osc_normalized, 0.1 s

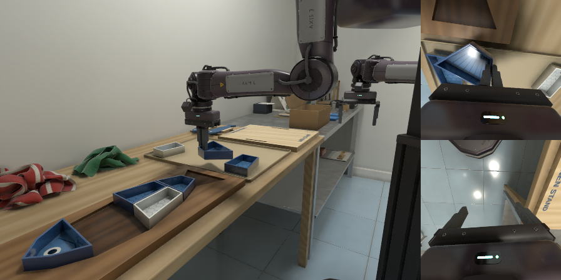R 392 -246 109, 0 0 -100, 68 73 0, 110. L 347 407 78, 1 0 -100, 75 66 1, 3. Base. Camera -477 589 314, 94 -24 -25, -25 -97 -3

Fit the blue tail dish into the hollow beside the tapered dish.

[0.000, 0.000, 0.000, 0.000, 0.000, 0.000, -1.00, -0.140, 0.097, -0.004, 0.000, 0.012, 0.151, 0.99, 0.000, 0.000, 0.000]
